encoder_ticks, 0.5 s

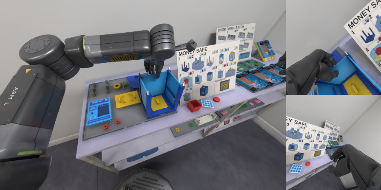R joints 131 69 -87 116 67 -92 61, 498 -352 303, 25 -9 -97, 91 -33 26, 20, tips 15 29 124, 21 64 125, 4 64 125, -13 65 121, -28 67 109. L joints 116 20 -91 96 64 -94 94, 567 39 190, 10 -2 -99, -95 -31 -9, 20, tips 16 -29 124, 21 -65 126, 4 -64 126, -13 -65 122, -28 -67 109. Torso joints 189. Base. Head 12 38. Camera 155 16 472, 67 16 -73, 20 -98 -3
3535,2828,1063,3366,2813,998,2745,20,15,29,124,21,64,125,4,64,125,-13,65,121,-28,67,109,3366,2274,1015,3146,2778,984,3114,20,16,-29,124,21,-65,126,4,-64,126,-13,-65,122,-28,-67,109,189,0,0,2048,2180,2480

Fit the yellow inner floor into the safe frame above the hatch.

3535,2828,1063,3366,2812,998,2745,20,15,29,124,21,64,125,4,63,125,-13,65,121,-28,66,110,3418,2260,1066,3088,2826,942,3049,20,16,-30,124,21,-65,126,4,-64,125,-13,-65,122,-27,-67,109,189,0,0,2048,2179,2480
